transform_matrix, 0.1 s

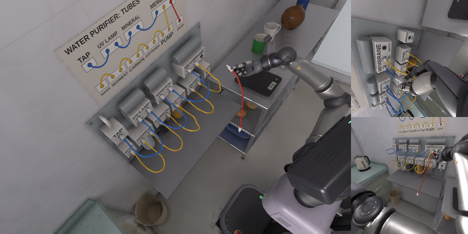R 488 -272 1164, 59 78 19, 42 -10 -90, 4, tips 13 27 105, 14 49 105, 6 38 53, -9 36 46. Base. Camera 211 270 1786, 43 -31 -85, -75 -65 -15
matrix: 0.689 0.415 0.594 0.488 -0.615 -0.099 0.782 -0.272 0.383 -0.904 0.187 1.164; gripper: 0.004; thumb: 0.013 0.027 0.105; index: 0.014 0.049 0.105; middle: 0.006 0.038 0.053; ring: -0.009 0.036 0.046
base: 0.000 0.000 0.000

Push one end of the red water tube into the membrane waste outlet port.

matrix: 0.724 0.220 0.654 0.524 -0.666 -0.025 0.746 -0.300 0.181 -0.975 0.129 1.152; gripper: 0.000; thumb: 0.015 0.038 0.101; index: 0.015 0.039 0.102; middle: 0.005 0.037 0.053; ring: -0.009 0.036 0.047
